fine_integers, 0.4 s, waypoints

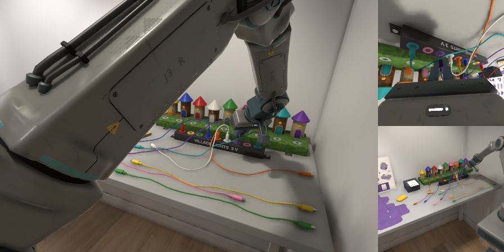R 700 -228 925, 59 27 -76, -41 91 0, 10. Base. Camera -2 -196 1228, 90 19 -38, 22 -98 3
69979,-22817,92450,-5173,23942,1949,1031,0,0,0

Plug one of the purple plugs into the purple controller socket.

70023,-23012,91850,-5197,24015,1939,7,-2,-1,8
